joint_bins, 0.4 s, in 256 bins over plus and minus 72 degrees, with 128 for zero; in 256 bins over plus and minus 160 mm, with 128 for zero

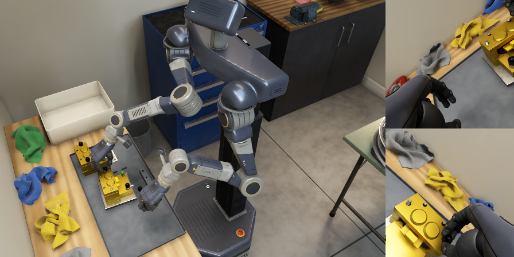R joints -64 88 118 97 -45 -40 -68, 515 -69 117, -1 1 -100, 99 13 -1, 9, tips 15 35 124, 24 58 126, 6 61 126, -10 42 56, -22 41 51. L joints 89 19 -102 122 7 -81 21, 416 189 123, 0 0 -100, -100 0 0, 28, tips 15 -25 124, 23 -68 126, 6 -68 126, -10 -40 66, -22 -39 60. Torso joints 645. Base. Camera 638 914 1272, -34 -62 -71, -88 48 0

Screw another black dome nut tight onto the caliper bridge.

128 138 140 125 105 157 163 0 128 128 128 128 125 127 128 127 127 128 129 128 128 128 128 130 128 126 128 128 129 129 75 128 128 128 128 128 128 128 128 128 128 128 128 128 128 128 130 128 128 128
